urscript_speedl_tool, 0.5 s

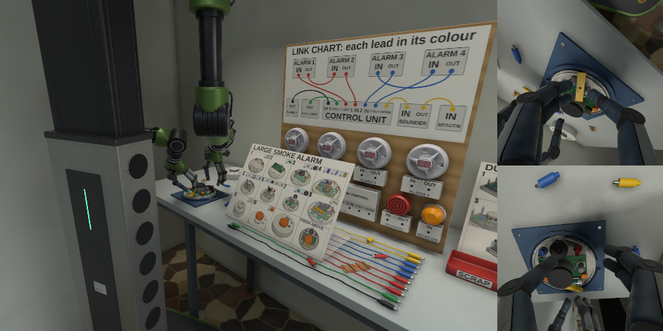R -151 399 1165, -1 100 0, 73 1 -68, 67, tips 0 -43 145, 12 42 146, -12 41 146. L -249 412 1096, 36 89 27, -92 29 26, 21, tips 0 19 145, 12 -19 147, -12 -19 147. Base. Camera 474, 0 27 96, 100 -1 0

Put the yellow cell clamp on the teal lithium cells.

speedl(in_tool([0.000, 0.000, 0.000, 0.00, 0.00, 0.00]), a=5) # right
rq_move(118) # right
set_thumb([0.000, 0.000, 0.000]) # right
set_index([0.000, 0.000, 0.000]) # right
set_middle([0.000, 0.000, 0.000]) # right
speedl(in_tool([-0.001, 0.002, 0.037, -0.02, -0.02, 0.00]), a=5) # left
rq_move(212) # left
set_thumb([0.000, 0.000, 0.000]) # left
set_index([0.000, 0.000, 0.000]) # left
set_middle([0.000, 0.000, 0.000]) # left
set_base([0.000, 0.000, 0.000])
